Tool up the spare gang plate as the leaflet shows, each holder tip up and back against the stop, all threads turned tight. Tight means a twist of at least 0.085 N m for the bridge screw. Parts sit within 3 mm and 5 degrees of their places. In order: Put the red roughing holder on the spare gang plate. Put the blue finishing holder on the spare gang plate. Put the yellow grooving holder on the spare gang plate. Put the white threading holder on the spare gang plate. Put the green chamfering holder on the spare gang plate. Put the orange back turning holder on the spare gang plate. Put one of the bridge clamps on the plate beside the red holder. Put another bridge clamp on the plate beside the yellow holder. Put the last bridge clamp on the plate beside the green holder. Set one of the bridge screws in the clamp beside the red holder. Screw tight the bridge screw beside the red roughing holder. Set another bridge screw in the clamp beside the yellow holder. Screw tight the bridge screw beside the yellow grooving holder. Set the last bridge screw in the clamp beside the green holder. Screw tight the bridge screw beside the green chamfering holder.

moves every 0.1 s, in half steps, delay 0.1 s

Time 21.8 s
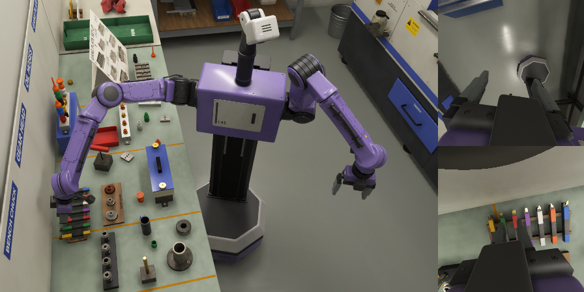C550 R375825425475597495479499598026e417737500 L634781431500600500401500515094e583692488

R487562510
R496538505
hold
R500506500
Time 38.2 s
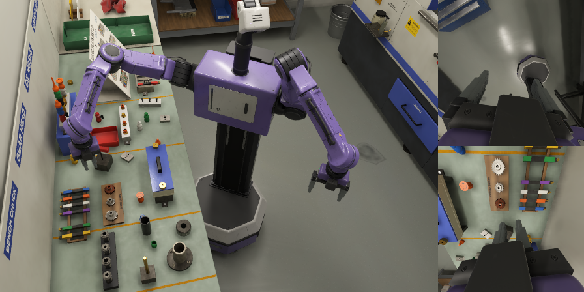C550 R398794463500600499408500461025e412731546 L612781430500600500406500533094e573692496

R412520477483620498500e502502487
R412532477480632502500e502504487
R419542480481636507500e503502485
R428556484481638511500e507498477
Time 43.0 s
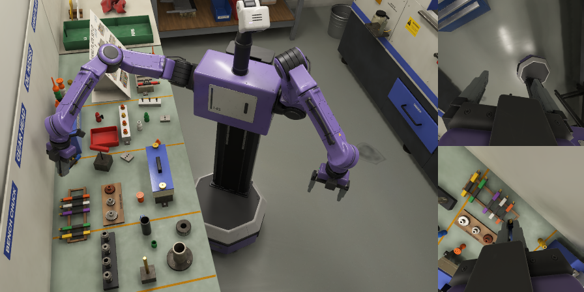C550 R374800460490597476407500536011e411734549 L612781430500600500406500533094e573692496

R591466521500370500500
R600476525500370500500
R609486529501370497500
R616494532502372499500
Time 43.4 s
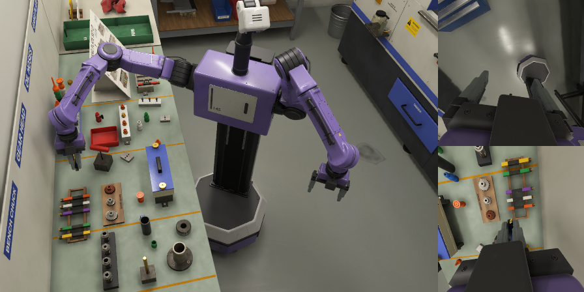C550 R388794463508597475406499466011e409738556 L612781430500600500406500533094e573692496

R610498533502380499500e496514509
R598500529502394499500e498512504
R566500522502428499500
R538500513501460497500
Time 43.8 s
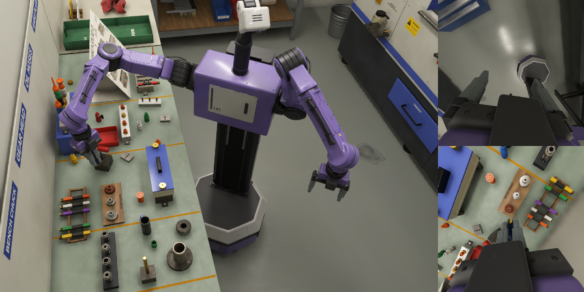C550 R405794467521597485445499417011e408740558 L612781430500600500406500533094e573692496

R515500505
hold
hold
hold
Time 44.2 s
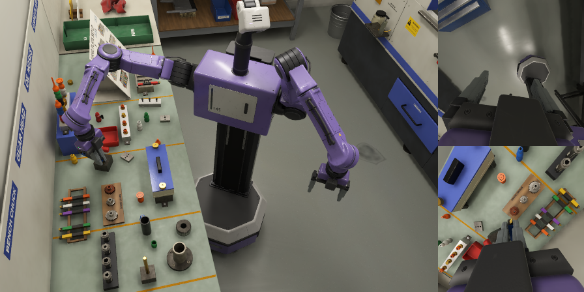C550 R408794468523596488455500411011e408740558 L612781430500600500406500533094e573692496

B497500497
B489500489
B478500477
R501496509 L500496507 B466501465
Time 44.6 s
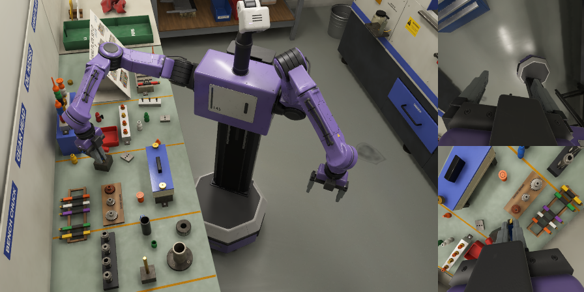C550 R407794473523597488453501412011e409740561 L610782430500600501406500535094e573692498

B455502454
B447503446
R502496508 L501498506 B440503440
B436504435
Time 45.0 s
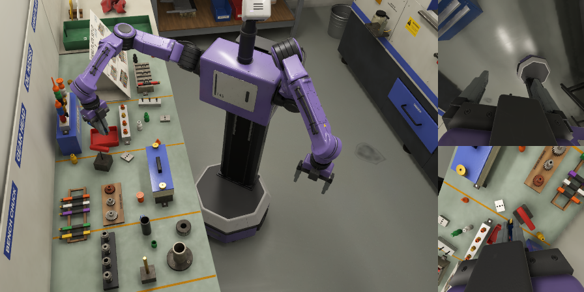C550 R404794512521596484440500420011e417740595 L599781441500600500412500548094e572692510

L502500499 B433504432
R502496503 B433504431
R501498502501500502500 B435504434
B440504437
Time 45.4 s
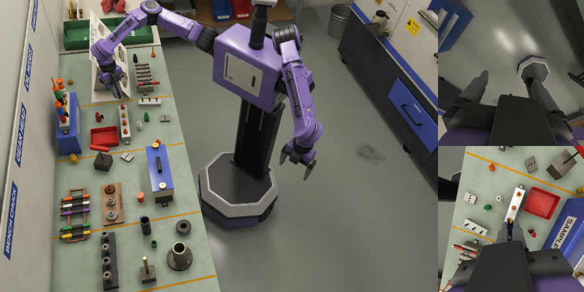C550 R410794567518596480426500433011e439741644 L587781458500600500424500565094e574693531

B447503446
L501504495 B455502456
B465501465
R499500494 B477501475
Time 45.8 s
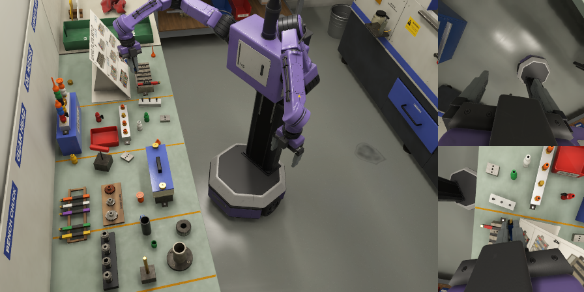C550 R423794607514597478416500446011e465741681 L581781472500600500435500576094e579693547

R499500494 B489501488
R497502490 L497504495
hold
hold
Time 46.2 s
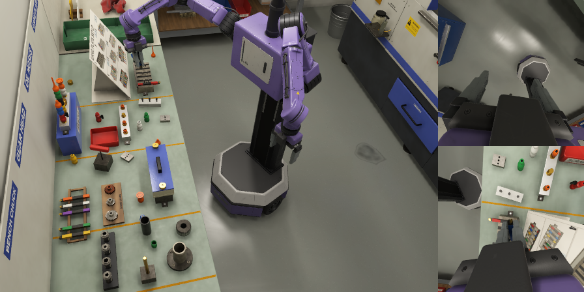C550 R426794614513597478415500448011e473740690 L580781475500600500437500578094e581692551

hold
L505496504
hold
hold
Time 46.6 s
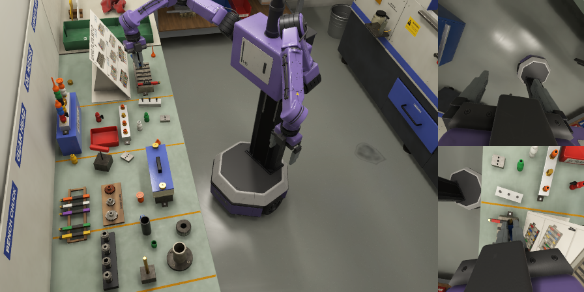C550 R426794614513597478415500448011e473740690 L580781475500600500437500578094e581692551

R499500498
hold
hold
hold
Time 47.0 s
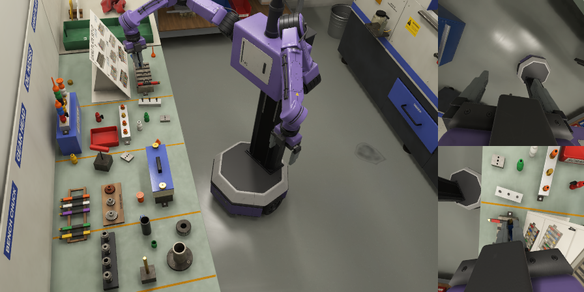C550 R426794614513597478414500448011e473740690 L579781474500600500437500578094e581692551

R512500521500472500500 B500500500
R523504542500442500500
R531514561500408500500
R534524570500388500500
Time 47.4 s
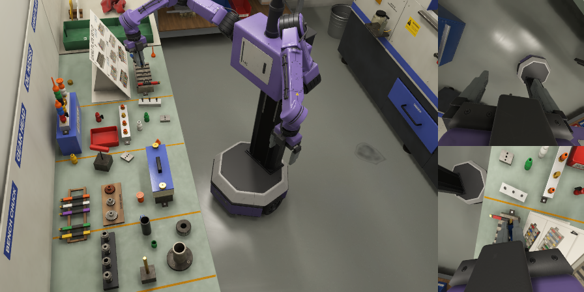C550 R428794617517597480425500434011e473741691 L579781474500600500437500578094e581692551

R533542569500376500500
R529556562502374499500
R522576550502378499500
R515588538502390499500
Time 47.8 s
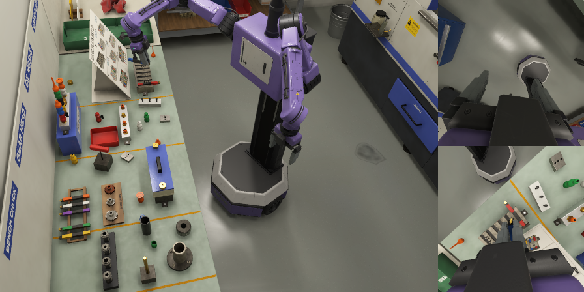C550 R433801628525597495481500402011e474745694 L579781474500600500437500578094e581692551

R510588524500424500500
R506578515500458500500
R502554508
hold
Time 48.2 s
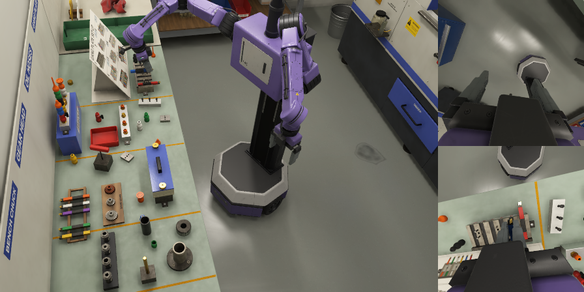C550 R434815632526596506522500402011e473748693 L579781474500600500437500578094e581692551

hold
hold
hold
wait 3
R518512503498500501500
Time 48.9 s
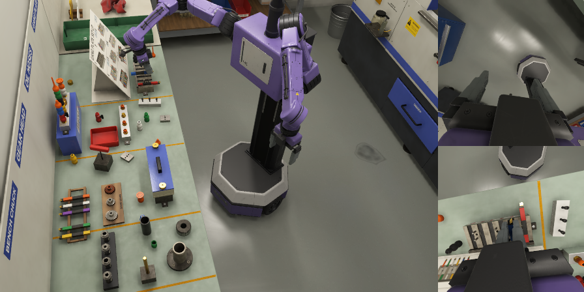C550 R434817632526596506523500403011e472748693 L579781474500600500437500578094e581692551

R536526507
R546542510
R541552511
R527550507
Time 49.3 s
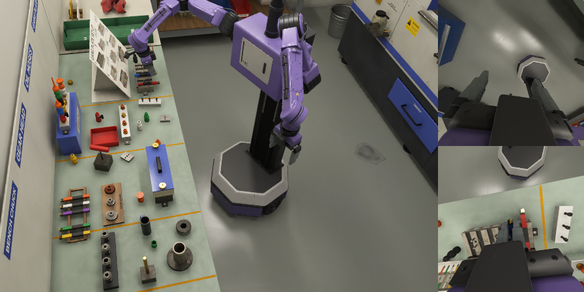C550 R439821633525597506523500403011e474750696 L579781474500600500437500578094e581692551

R514542504
R503530501
R500522500
R496514498
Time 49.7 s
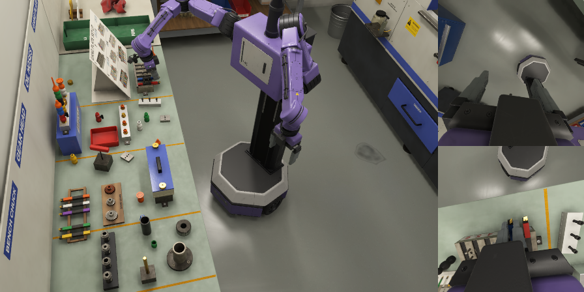C550 R442828634525597506523500403011e475752697 L579781474500600500437500578094e581692551

R495506499
R495502499
hold
R499500498501500502500
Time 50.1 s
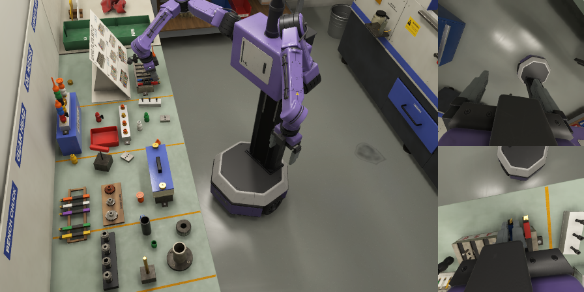C550 R441830634525597505523500403011e474752696 L579781474500600500437500578094e581692551

hold
hold
hold
R500500500500500500510
hold
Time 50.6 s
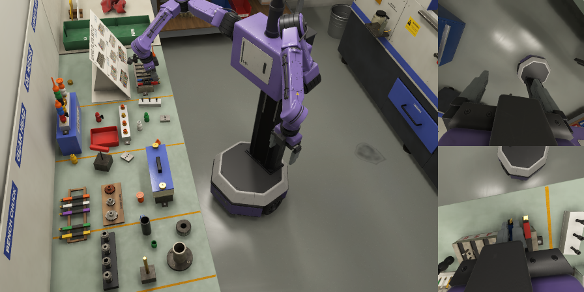C550 R441830634525597506523500403011e474752696 L580781474500600500437500578094e581692551

hold
R500500500
hold
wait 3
R500468500
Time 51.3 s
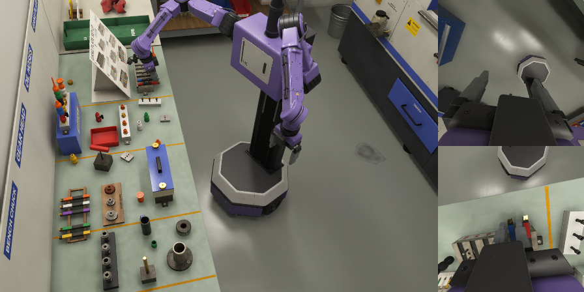C550 R441830634525597506523500403021e474752696 L579781474500600500437500578094e581692551

R500436500
R497402499498506501500e514498520
R495388496499518503500e513500518
R489394493500552507500e517500520
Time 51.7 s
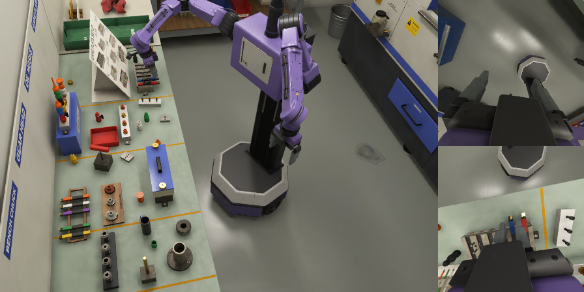C550 R440820633525597505521500402021e475752697 L579781474500600500437500578094e581692551

R482406490502586511500
R471422487503612512500
R464432486504624514500
R456444484505630513500
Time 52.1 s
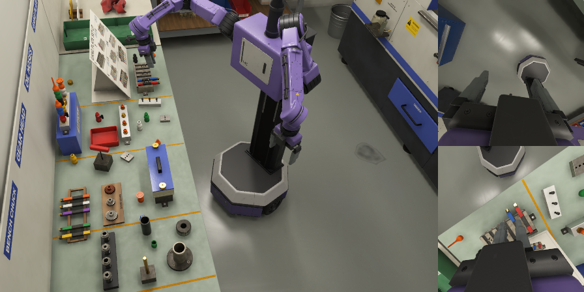C550 R437805632519598496477500403021e478752701 L579781474500600500437500578094e581693551

R449450484507630512500
R441460481511630510500
R435466480512630509500
R427474478516630507500e473450451
